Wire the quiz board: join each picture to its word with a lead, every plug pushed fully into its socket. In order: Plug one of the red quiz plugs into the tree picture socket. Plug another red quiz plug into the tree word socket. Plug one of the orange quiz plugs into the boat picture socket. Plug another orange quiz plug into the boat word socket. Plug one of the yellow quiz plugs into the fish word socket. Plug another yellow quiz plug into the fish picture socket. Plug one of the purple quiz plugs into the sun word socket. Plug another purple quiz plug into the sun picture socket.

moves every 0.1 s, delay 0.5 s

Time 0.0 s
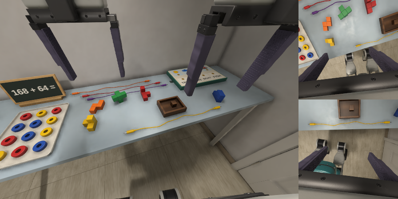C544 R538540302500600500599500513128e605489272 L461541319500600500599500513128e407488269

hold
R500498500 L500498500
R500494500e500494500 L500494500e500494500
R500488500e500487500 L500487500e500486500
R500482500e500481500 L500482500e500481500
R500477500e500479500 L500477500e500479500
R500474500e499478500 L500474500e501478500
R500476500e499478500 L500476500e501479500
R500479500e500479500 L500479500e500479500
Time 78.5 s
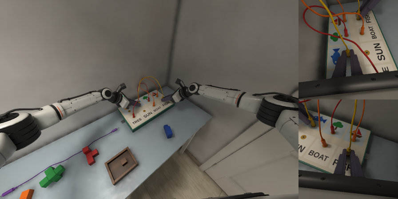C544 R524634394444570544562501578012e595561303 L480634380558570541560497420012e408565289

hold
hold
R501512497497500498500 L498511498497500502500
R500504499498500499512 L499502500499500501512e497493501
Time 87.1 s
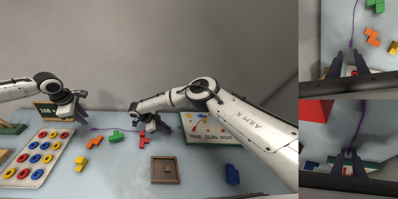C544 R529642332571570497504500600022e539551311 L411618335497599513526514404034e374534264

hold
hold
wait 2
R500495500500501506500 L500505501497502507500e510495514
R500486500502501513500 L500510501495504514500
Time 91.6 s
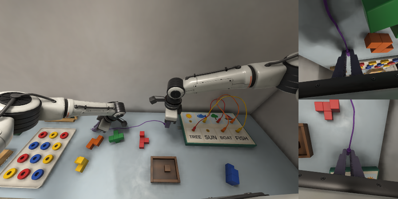C544 R523625331501600505517495598012e590531307 L414643335430571502497500400012e415551294

R500486503501501508500 L501479500504495483500
R500487502501501508500 L501478500504495483500
R501487502501501509500 L503478499504495483500
R501487504501502509500 L504479499505495483500e475490476
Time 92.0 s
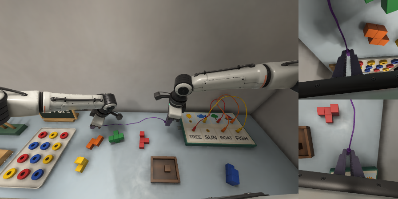C544 R523620332491599507520495598012e596531304 L413634335443582504502506400012e404543291

R501488504501502508500 L504479500505495483500
R500487504502501508500 L505479500504495483500
R500487505502501508500 L506480501504495483500
R501488506501501508500 L508481501504495483500
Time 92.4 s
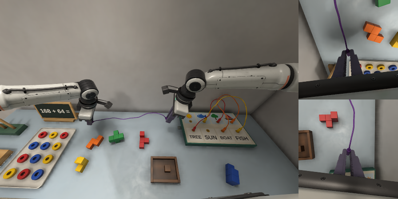C544 R523614333478597510522495598012e604531299 L414624335466594506512511401012e390537281

R501488506501501509500 L509481501504495483500
R502488507501501509500e511501488 L511481501504495483500
R502488508502501508500 L513482501505495483500
R502489510502501508500 L514484502505495483500
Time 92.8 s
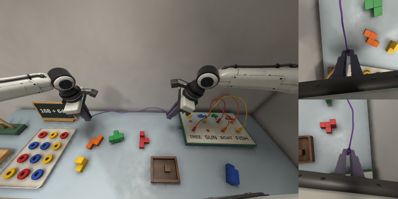C544 R524608335466593513524495597012e612532293 L416614335491599512523513404012e379533270

R502491510501502508500 L516485502504495483500
R502492511502502509500 L518487503504495483500
R502494512502501509500 L520490503505495483500
R503496514502501508500 L522492503505495483500
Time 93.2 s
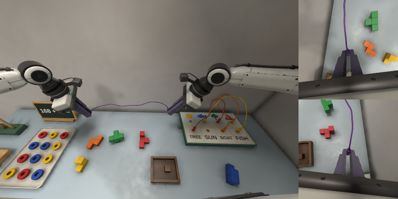C544 R524603338455588515526497596012e617533287 L421606336515597518534512407012e372534261

R503497515502501508500 L523495504504495483500
R503499515502501508500 L524499504504495483500e496506491
R503500514501502508500 L523500504505495484500
R502501508501501505500 L513500502503497490500
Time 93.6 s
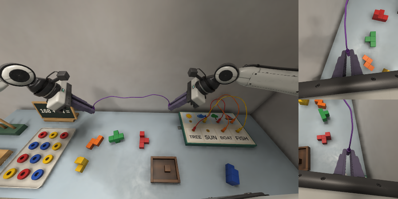C544 R525599342444581518529498596012e621535283 L428599337538589527544509410012e368537253

hold
L500500501
hold
hold
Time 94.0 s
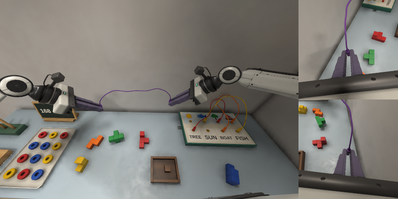C544 R527598349435573521530499595012e622538281 L439598339556574536552502415012e366540248

B500500499
B500500490
B500500475
R501500500 L501500500 B500500458
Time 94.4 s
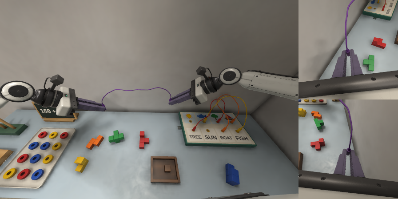C544 R527598350433571522531500595012e623540280 L441598339560570538554500416012e366542247

R502500500 L502500500 B500500445
B500500438
B500500436
B500500440
B500500449
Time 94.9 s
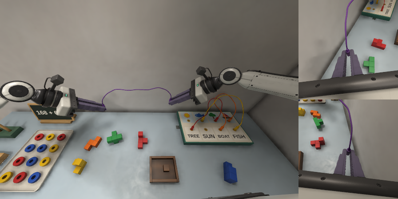C544 R527598350433571522531500595012e623539280 L441598339560570538554500416012e366542247

B500500463
B500500480
R499500500
R498500500 L498500499
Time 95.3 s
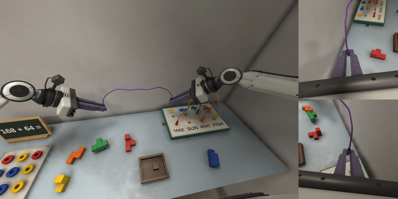C544 R527598350433571522531500595012e623539280 L441598339560570538553500415012e366542247

hold
L500500500
hold
hold
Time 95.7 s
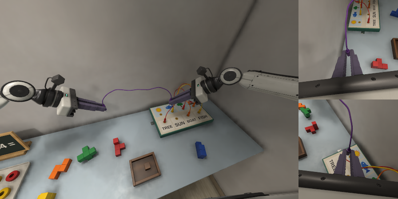C544 R527598350433571522531500595012e623540280 L441598339560571538554500416012e366542247

hold
R513505495500505500500 L523503504
R527510490500509500500 L546507508
R532513489500510501500 L555509509
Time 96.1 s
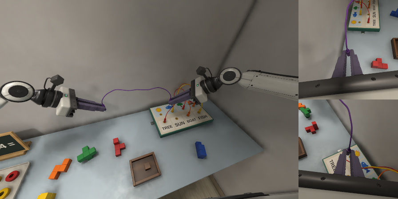C544 R527598350433571522531500595012e623539280 L441598339560570538554500416012e366542247

R531514489500510501500 L553508509501500499500e520498537
R529515489500511500500 L552508510
R529516490499511500500 L552507510
R527519491499510500500 L552509509
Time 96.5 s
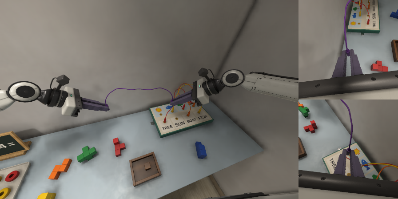C544 R531600349434571526536499593012e624540278 L448599340560570538553500415012e367542249

R524523492500510500500 L552511509
R517527496500511500500 L550515509e536505533
R508531500500511500500 L548519509e535509528
R496530506500508500500 L540528510501500499500e533517522
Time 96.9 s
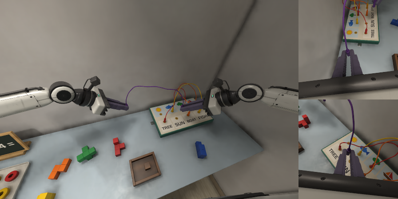C544 R544605344439570536551500586012e631541264 L472602344561570538553500415012e375541266

R487526511500504500500 L532537510
R483518515 L529537514
R483510516 L529531519
R485505515 L527518519
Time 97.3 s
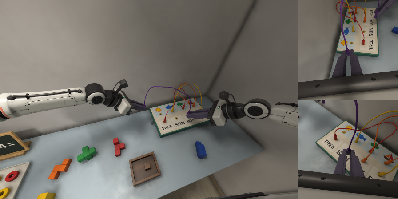C544 R553617341445570545564500577012e634542255 L494608348560570538553500415012e390544281

R488502512 L523507516
R493500506 L513502510
hold
R500500500
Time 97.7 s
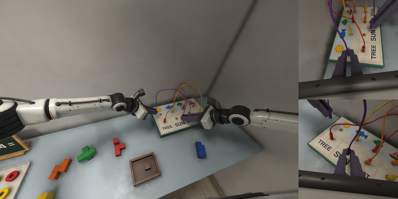C544 R548627346448570548568500573012e631545265 L510624354561569538553500415012e405553290

hold
hold
hold
hold
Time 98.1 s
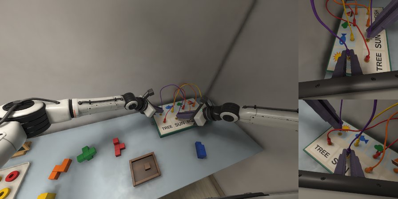C544 R543628350448570548568500573012e627547271 L518627359561569539553501415012e417557294

hold
R500503500 L499504499
R500506501500500501500 L498509499
R500507501 L498509499500500501500
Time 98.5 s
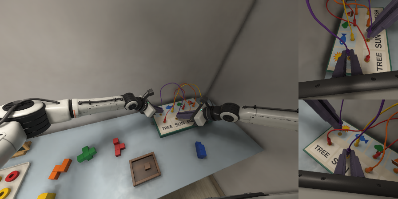C544 R543628350448570548568500573012e627547272 L518627359561569539553501415012e417557294

R500505500 L500506500
R500505500 L501505500e503499501
R500508500 L500507500
R501511499499501499500e497499506 L499511500499499501500
R502515498498501499500e497502505 L498517499498499502500
R503518497496500498500 L497521498497500502500
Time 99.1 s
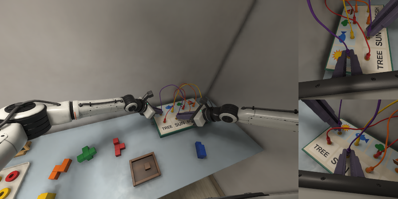C544 R543630351447570548568501573012e627548272 L517630359561569539553501415012e417559293

R504520496 L496523497497500503500
R504520496495500497500 L496523497
hold
hold
